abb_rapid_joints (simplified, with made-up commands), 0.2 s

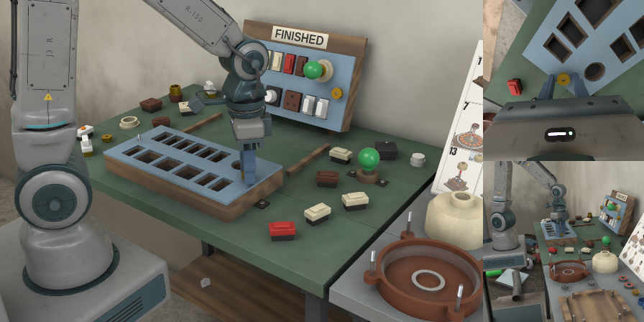R joints 32 5 6 130 -1 46 -164, 366 -154 63, 0 0 -100, 67 74 0, 35. Torso joints 398. Camera -324 -735 565, 67 58 -47, 64 -77 -4
MoveAbsJ [31.9,4.5,5.6,129.9,-0.9,45.8,-163.7], v10, fine, tool0;
g_MoveTo 35.1;
Set_torso [398.2];

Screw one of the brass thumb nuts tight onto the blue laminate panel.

MoveAbsJ [32.1,4.4,5.7,130.1,-0.9,45.7,-166.3], v10, fine, tool0;
